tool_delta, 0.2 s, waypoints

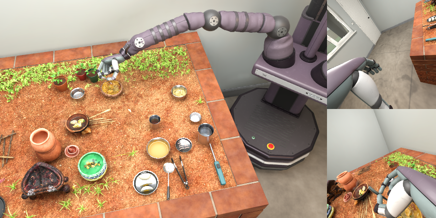R -286 1031 923, -24 51 -82, -96 1 29, 0, tips 17 32 122, 18 48 124, 7 38 65, -9 36 57, -23 36 52. L 710 898 442, 0 100 0, 55 0 83, 114, tips 15 24 137, 21 -109 141, 4 -109 141, -13 -110 136, -28 -111 118. Camera 1905, 0 81 59, 100 0 0

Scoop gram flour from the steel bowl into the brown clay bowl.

R500502481501524500501t500511495i501491495m500500500r500500500l500500500 L500500500500500500500
